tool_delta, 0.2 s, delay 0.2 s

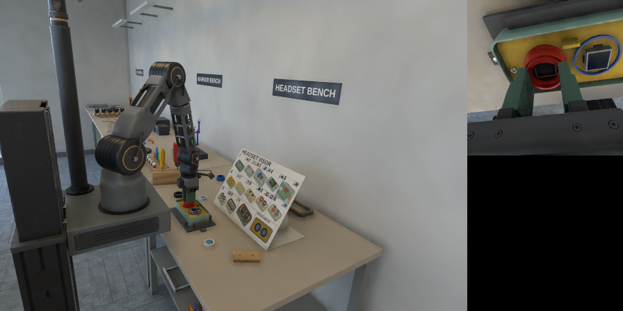R -169 531 1089, 0 100 1, 52 1 -86, 33. Base. Camera 610, 1 29 96, 100 -5 0

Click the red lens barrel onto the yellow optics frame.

R500500504 B500500500
